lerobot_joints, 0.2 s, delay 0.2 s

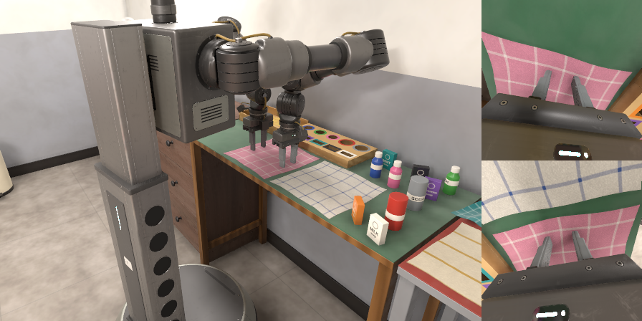R joints 93 23 -118 129 -67 -15 110, 371 -180 13, 0 0 -100, -99 15 0, 40. L joints 94 -6 -116 104 -63 -2 100, 402 -11 13, 0 0 -100, 99 -15 0, 40. Torso joints 706. Base. Camera -485 -829 547, 62 64 -44, 71 -70 -2
{"right_j1.pos": 92.8, "right_j2.pos": 23.5, "right_j3.pos": -118.4, "right_j4.pos": 129.0, "right_j5.pos": -66.7, "right_j6.pos": -14.6, "right_j7.pos": 110.5, "right_grip.pos": 36, "left_j1.pos": 94.0, "left_j2.pos": -5.7, "left_j3.pos": -115.8, "left_j4.pos": 103.9, "left_j5.pos": -63.5, "left_j6.pos": -2.4, "left_j7.pos": 99.7, "left_grip.pos": 36, "t1.pos": 705.6, "forward.pos": 0.0, "left.pos": 0.0, "turn_left.pos": 0.0}

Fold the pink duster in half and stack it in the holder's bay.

{"right_j1.pos": 92.5, "right_j2.pos": 23.5, "right_j3.pos": -118.5, "right_j4.pos": 128.7, "right_j5.pos": -66.6, "right_j6.pos": -14.8, "right_j7.pos": 110.2, "right_grip.pos": 32, "left_j1.pos": 93.7, "left_j2.pos": -5.8, "left_j3.pos": -116.0, "left_j4.pos": 103.6, "left_j5.pos": -63.4, "left_j6.pos": -2.5, "left_j7.pos": 99.4, "left_grip.pos": 32, "t1.pos": 704.8, "forward.pos": 0.0, "left.pos": 0.0, "turn_left.pos": 0.0}
